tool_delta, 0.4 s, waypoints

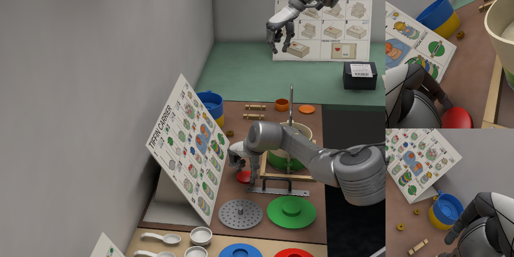R 255 687 1587, -1 100 0, -97 -1 -24, 6, tips 16 34 135, 17 66 135, 7 47 80, -11 44 72. L 97 933 1217, -1 100 1, 55 2 -84, 37, tips 12 -10 134, 16 -78 136, 7 -47 77, -11 -44 68. Base. Camera 950, -4 53 85, 100 7 0

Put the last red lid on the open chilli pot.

R499500500500500501499t500500499i500500500r500500500 L501499459500500499486t500497500i500503499m500500500r500500500 B500500500
